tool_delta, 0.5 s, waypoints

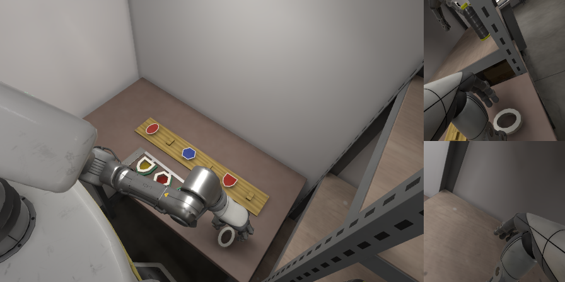R 518 649 135, 0 100 0, 71 0 71, 104, tips 9 -10 133, 25 112 135, 7 113 135, -11 113 131. L 134 813 265, 0 100 0, -96 0 29, 54, tips 13 -16 134, 25 -86 136, 7 -86 135, -11 -44 71. Camera 869, 8 80 59, 99 -10 0

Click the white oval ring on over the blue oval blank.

R500500500500500500500 L500500534500500500501t500500500i500499500r500500500
